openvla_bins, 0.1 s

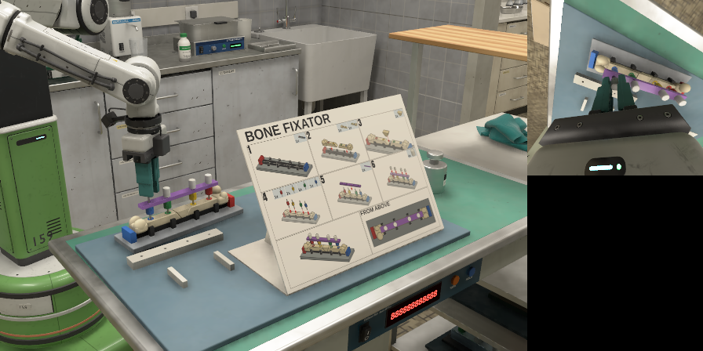R -230 26 1194, 1 93 37, 32 -36 88, 14. Base. Camera 599, 0 -93 -38

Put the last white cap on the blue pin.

128 129 129 128 128 128 0 128 128 128
